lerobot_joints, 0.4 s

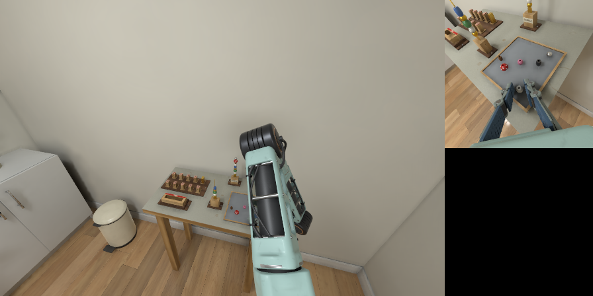R joints 10 58 -34 126 117 67 20, 478 -169 30, 65 26 -72, 37 -93 0, 27. Torso joints 394. Base. Camera 7 113 754, 83 -21 -52, -25 -97 0
{"j1.pos": 10.2, "j2.pos": 57.7, "j3.pos": -34.2, "j4.pos": 125.6, "j5.pos": 117.0, "j6.pos": 67.4, "j7.pos": 20.3, "grip.pos": 20, "t1.pos": 394.3, "forward.pos": 0.0, "left.pos": 0.0, "turn_left.pos": 0.0}

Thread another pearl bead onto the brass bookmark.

{"j1.pos": 10.2, "j2.pos": 57.7, "j3.pos": -34.1, "j4.pos": 125.6, "j5.pos": 117.1, "j6.pos": 67.4, "j7.pos": 20.3, "grip.pos": 10, "t1.pos": 394.3, "forward.pos": -0.1, "left.pos": 0.0, "turn_left.pos": 0.0}
